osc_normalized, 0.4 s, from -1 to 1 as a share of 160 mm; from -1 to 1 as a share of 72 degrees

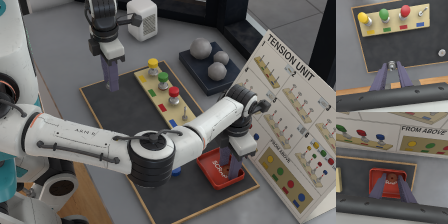R 568 -260 27, 0 1 -100, 10 -100 -1, 38. L 337 57 125, 0 0 -100, 14 -99 0, 31. Base. Camera 164 -927 1066, 22 64 -73, 95 -32 1

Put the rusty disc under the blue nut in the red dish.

[-0.012, 0.004, 0.142, 0.000, 0.000, 0.000, 0.34, 0.000, 0.000, 0.000, 0.000, 0.000, 0.000, 0.58, 0.000, 0.000, 0.000]
